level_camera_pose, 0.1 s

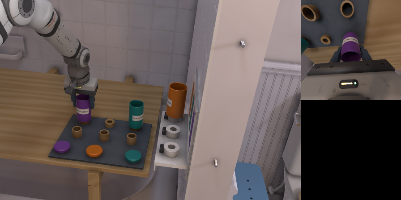R -206 647 1051, 3 97 24, -99 0 11, 53. Base. Camera 735, 4 50 86, 100 -7 0
R449662513503597524401500511053 B500500500

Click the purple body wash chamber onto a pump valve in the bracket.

R449660512503597524401500512043
